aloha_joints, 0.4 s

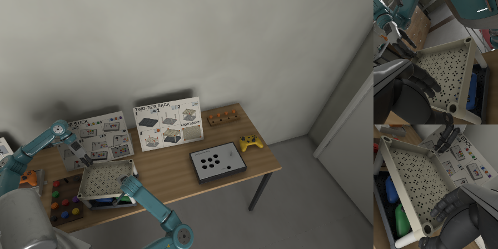R joints 72 37 -51 125 70 -84 19, 440 -72 189, -1 1 -100, 55 84 0, 41, tips 15 19 124, 21 74 125, 4 75 125. L joints 87 47 -60 88 113 -94 -62, 494 214 210, 0 1 -100, 27 96 0, 42, tips 15 -18 125, 21 -75 126, 4 -75 126. Torso joints 238. Base. Camera 117 -545 1207, 61 26 -75, 36 -93 -3
[1.521, 0.819, -1.040, 1.531, 1.979, -1.641, -1.078, 0.44, 0.015, -0.018, 0.125, 0.021, -0.075, 0.126, 0.004, -0.075, 0.126, 1.257, 0.642, -0.883, 2.179, 1.218, -1.468, 0.330, 0.42, 0.015, 0.019, 0.124, 0.021, 0.074, 0.125, 0.004, 0.075, 0.125, 0.238, 0.000, 0.000, 0.000]

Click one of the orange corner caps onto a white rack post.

[1.587, 0.791, -1.086, 1.605, 1.852, -1.421, -0.647, 0.45, 0.016, -0.018, 0.125, 0.021, -0.076, 0.126, 0.004, -0.076, 0.126, 1.363, 0.586, -0.866, 2.082, 1.245, -1.536, 0.353, 0.44, 0.015, 0.018, 0.124, 0.021, 0.074, 0.125, 0.004, 0.075, 0.125, 0.238, 0.000, 0.000, 0.000]
